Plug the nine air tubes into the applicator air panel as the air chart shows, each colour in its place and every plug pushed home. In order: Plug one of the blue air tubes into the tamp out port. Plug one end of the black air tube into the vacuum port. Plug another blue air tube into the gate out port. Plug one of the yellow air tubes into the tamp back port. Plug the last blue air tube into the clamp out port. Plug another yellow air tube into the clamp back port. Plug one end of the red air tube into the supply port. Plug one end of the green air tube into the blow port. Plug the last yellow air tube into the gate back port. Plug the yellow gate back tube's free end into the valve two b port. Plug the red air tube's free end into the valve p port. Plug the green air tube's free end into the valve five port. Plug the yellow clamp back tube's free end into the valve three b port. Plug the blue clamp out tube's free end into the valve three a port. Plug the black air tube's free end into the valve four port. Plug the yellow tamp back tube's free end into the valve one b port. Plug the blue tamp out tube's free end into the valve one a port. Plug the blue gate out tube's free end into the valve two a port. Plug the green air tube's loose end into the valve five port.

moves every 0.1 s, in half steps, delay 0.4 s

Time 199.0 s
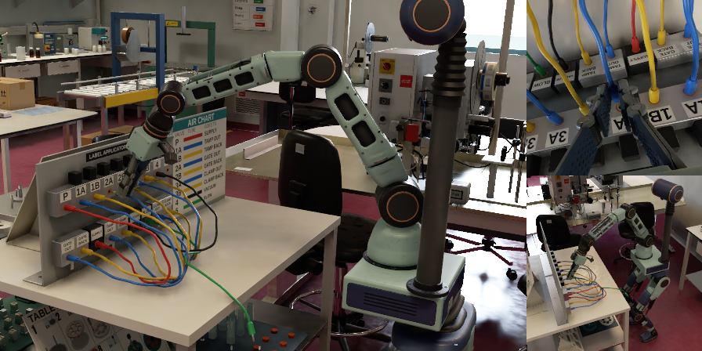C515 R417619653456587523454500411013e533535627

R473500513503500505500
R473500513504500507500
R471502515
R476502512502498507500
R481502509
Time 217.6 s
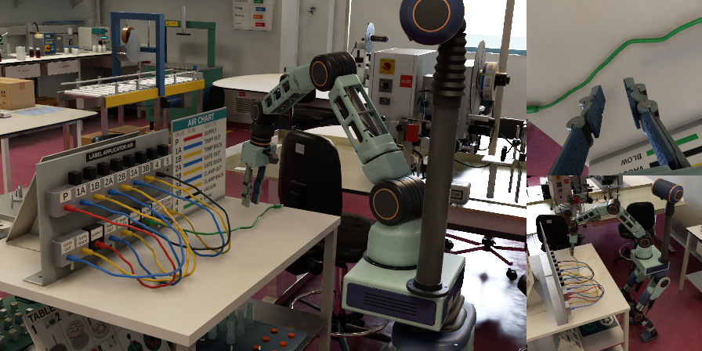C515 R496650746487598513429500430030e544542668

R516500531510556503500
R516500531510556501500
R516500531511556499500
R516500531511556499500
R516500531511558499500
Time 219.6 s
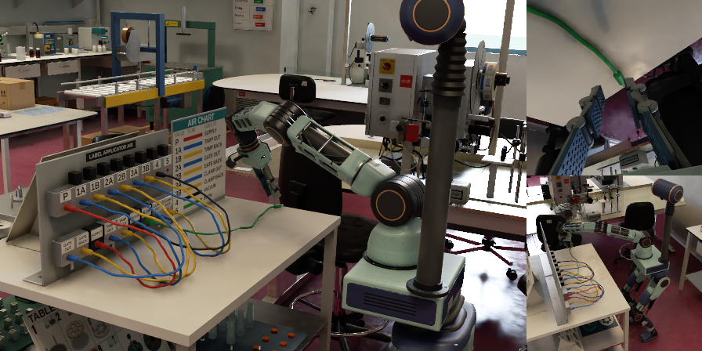C515 R513654776539588526443500582030e517576675

R511518513490482514500
R511522513488482513500
R509528511492488508500
R510528509
R506528508500498500500
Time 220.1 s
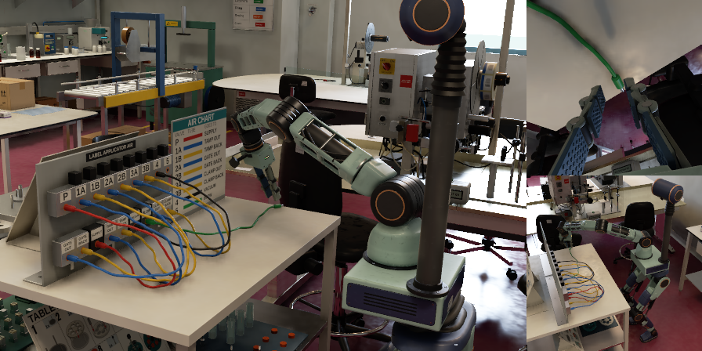C515 R514656777532591526437500578030e519574676

R506524508
R505516504
hold
hold
R498498499500500500470
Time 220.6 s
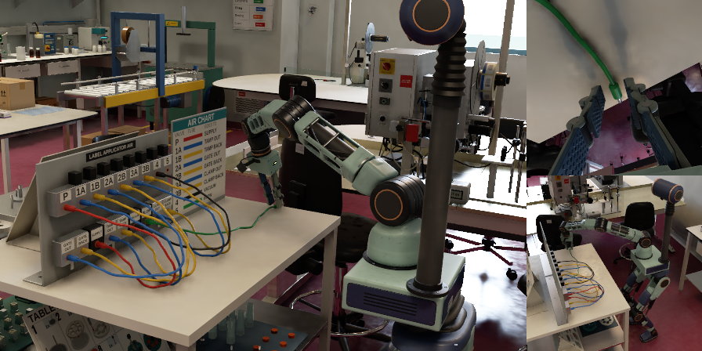C515 R516663780526594524431500573030e523574680

hold
R500500500
hold
hold
hold
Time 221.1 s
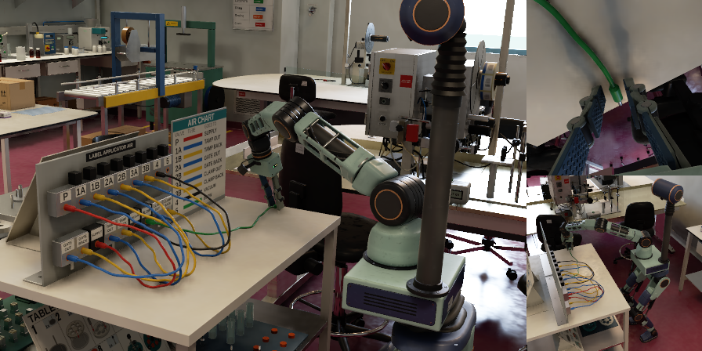C515 R516664780526594524431500573029e523575681

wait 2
R500478500500494500500
R497450497500486500500
R489418487502474499500
R482400476502464499500
R475392462501458498500
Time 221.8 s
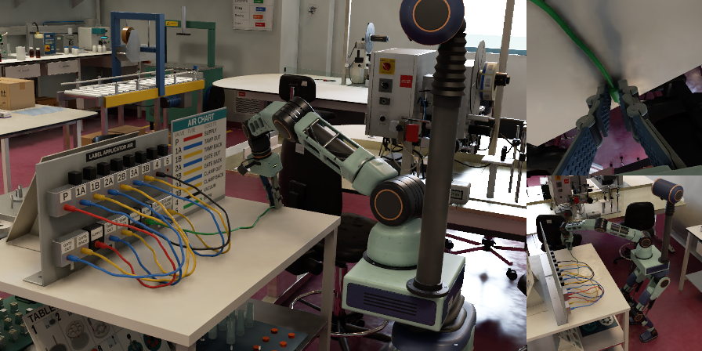C515 R516664780526594524431500572013e523575681

R469396454501456498500
R464398449503454497500
R463402446503454497500
R458410441502452499500
R451422435501450498500
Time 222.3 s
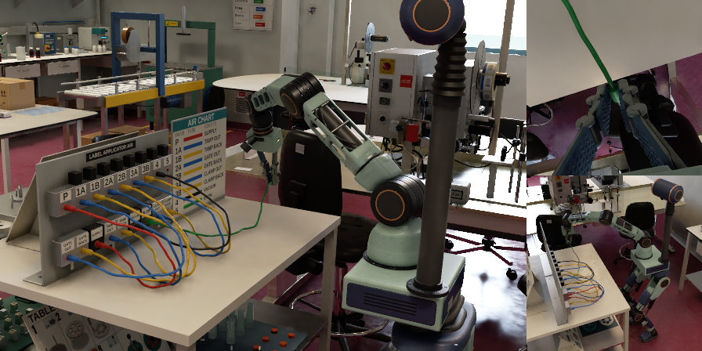C515 R512640774517593533412499548013e526558670

R442440424502450499500
R436458414502450499500
R432478409502450501500
R428492406502450501500
R428502406502452501500
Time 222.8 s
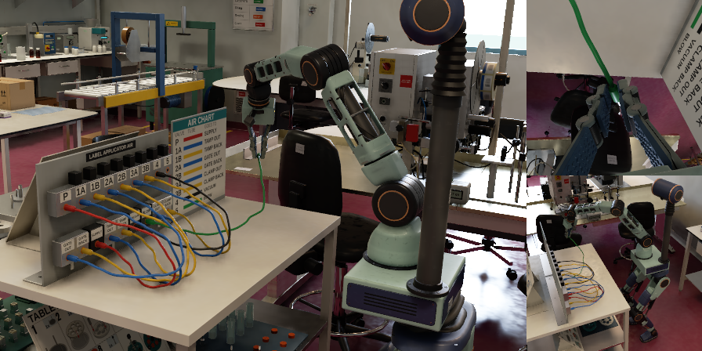C515 R499615758501591541400500503013e537538653

R427504403502454501500
R429504404501454502500
R428504406501454502500
R425506411501452502500
R421512424501452502500
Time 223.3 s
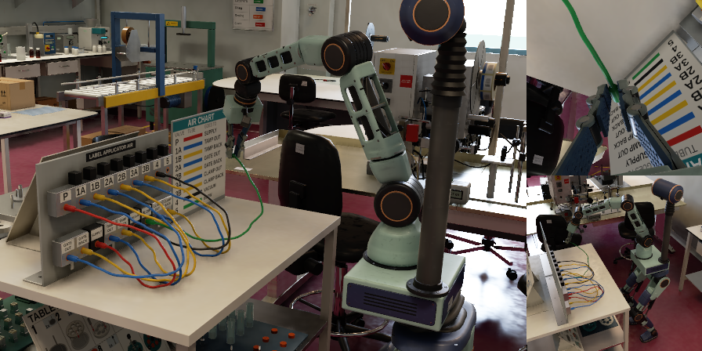C515 R479611732482590540409500458013e548528640

R425520455501458502500
R433526486499466502500
R446528508499474502500
R458524516501482504500
R476514512501490504500
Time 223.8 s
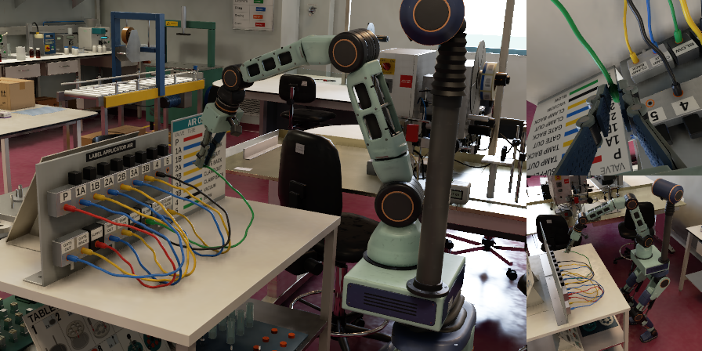C515 R459613709465588531436501423013e552526635

hold
hold
hold
hold
R493498504497496495500
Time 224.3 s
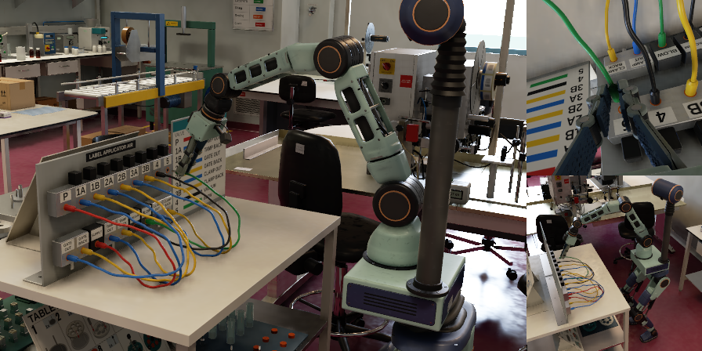C515 R448619711458588524451500413013e544531642

R485496508496492493500e474516512
R482498512497494495500
R483500508
R483500508
R478500511
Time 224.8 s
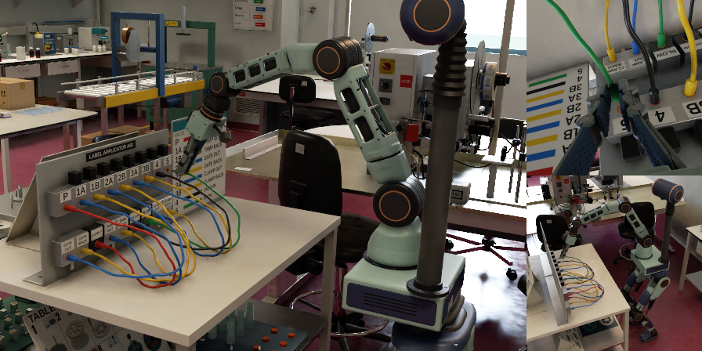C515 R447618711459589522452500412013e543531643

R476500512501500502500
R473500513503500505500
R476498512504500507500
R475500514
R482500512505500505500
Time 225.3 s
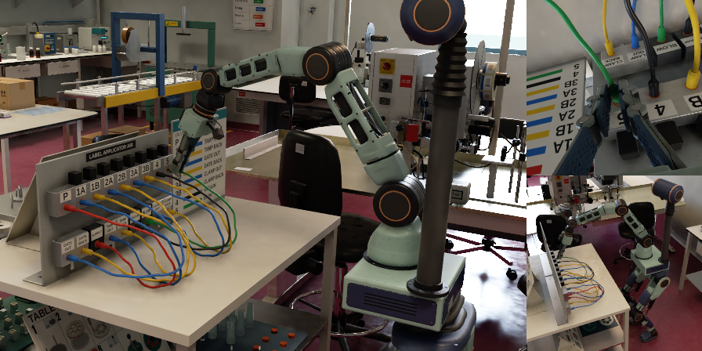C515 R442618714460590520454500411013e538535645

R483500510
R492498506501500502500
R499498502500500500500
R502498501500500500500
R504498499
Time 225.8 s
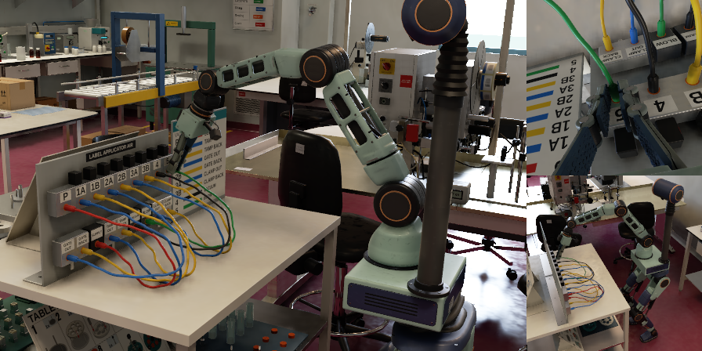C515 R441618715459589521454500411013e536536647

R506498500
hold
hold
R502498501500500500500
hold
